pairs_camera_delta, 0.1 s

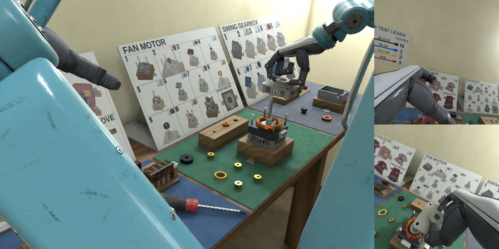R 246 -103 913, -27 95 15, -74 -30 60, 20, tips 17 22 107, 17 70 108, 6 45 63. L -132 -63 382, 32 11 94, 89 32 -33, 96, tips 15 12 123, 21 -106 124, 4 -106 125. Base. Camera 484, 2 -90 -43

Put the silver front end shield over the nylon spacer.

R: position x=-28 y=+5 z=-30 rotation rx=+0.0 ry=-0.8 rz=+0.1 grip=-15 thumb thumb_x=+1 thumb_y=+11 thumb_z=-4 index index_x=+2 index_y=-11 index_z=-4 middle middle_x=+0 middle_y=+0 middle_z=+0 | L: position x=+0 y=+0 z=+0 | base forward=+0 left=+0 turn_left=+0.0
